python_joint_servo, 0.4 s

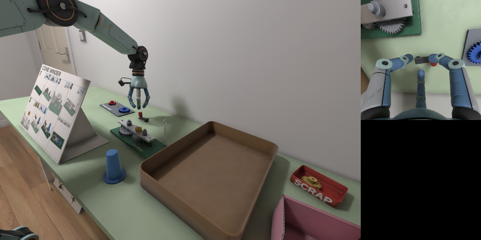R joints 6 58 54 -8 70 -43, 613 -103 92, -16 -13 -98, 75 63 -21, 38, tips 0 -27 147, 24 13 146, -23 14 146. Torso joints 296. Base. Camera 3 -645 403, 81 40 -43, 47 -88 8
arm.servo_j([0.105, 1.014, 0.946, -0.142, 1.221, -0.749])
arm.gripper.move(0.038)
arm.move_thumb(0.000, -0.027, 0.147)
arm.move_index(0.024, 0.013, 0.146)
arm.move_middle(-0.023, 0.014, 0.146)
torso.move(0.296)
base.move(0.000, 0.000, 0.000)

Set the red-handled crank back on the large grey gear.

arm.servo_j([0.024, 1.074, 0.885, -0.262, 1.150, -1.203])
